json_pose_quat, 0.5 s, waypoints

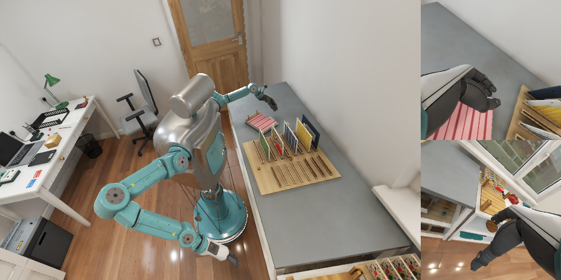R 323 -467 163, 0 0 -100, 100 0 0, 96, tips 15 -12 123, 21 106 124, 4 106 125. L 348 587 132, 62 -57 -54, -26 -79 55, 18, tips 15 -31 124, 21 -63 126, 4 -63 126. Base. Camera 549 -661 1076, -40 61 -68, 91 37 -20
{"right": {"position": [0.323, -0.467, 0.163], "rotation": [0.000, -0.707, -0.707, 0.000], "gripper": 0.096, "thumb": [0.015, -0.012, 0.123], "index": [0.021, 0.106, 0.124], "middle": [0.004, 0.106, 0.125]}, "left": {"position": [0.348, 0.587, 0.132], "rotation": [0.320, 0.877, -0.015, 0.359], "gripper": 0.018, "thumb": [0.015, -0.031, 0.124], "index": [0.021, -0.063, 0.126], "middle": [0.004, -0.063, 0.126]}, "base": [0.000, 0.000, 0.000]}

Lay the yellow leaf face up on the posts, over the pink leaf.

{"left": {"position": [0.448, 0.539, 0.107], "rotation": [0.288, 0.785, -0.267, 0.479], "index": [0.021, -0.063, 0.125], "middle": [0.004, -0.064, 0.126]}}
